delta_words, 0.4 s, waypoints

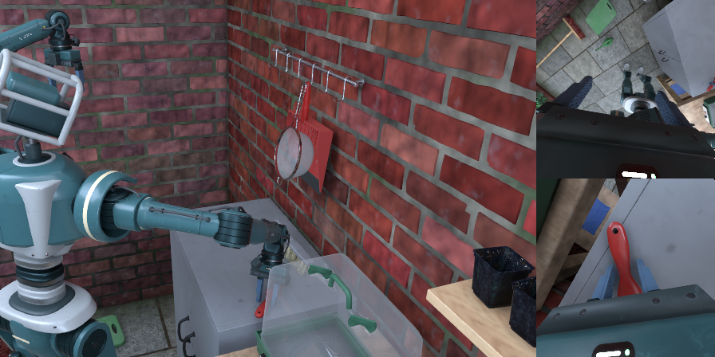R 21 928 1183, -10 96 -25, -93 0 37, 38. L -651 383 1566, 0 100 0, 92 0 -40, 110. Camera 1844, 1 41 91, 100 -3 0

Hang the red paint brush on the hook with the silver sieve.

R right 2 up 1 away 4 tipnear 25 tipleft 10 L right 0
